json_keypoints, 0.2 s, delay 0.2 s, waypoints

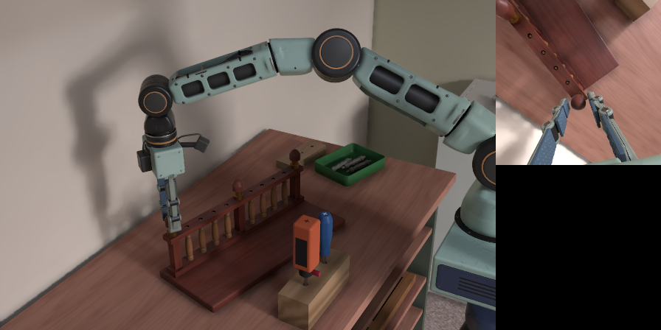R 643 237 169, 0 0 -100, -81 59 0, 40. Base. Camera -139 1143 938, 47 -74 -48, -85 -52 -4
{"arm": {"points": [643.4, 237.0, 289.2, 667.4, 219.1, 169.2, 618.8, 254.2, 169.3]}, "base": [0.0, 0.0, 0.000]}

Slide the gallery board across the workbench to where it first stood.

{"arm": {"points": [594.8, 193.2, 299.5, 647.9, 192.5, 179.4, 543.1, 212.0, 180.3]}, "base": [-0.2, -0.2, 0.000]}
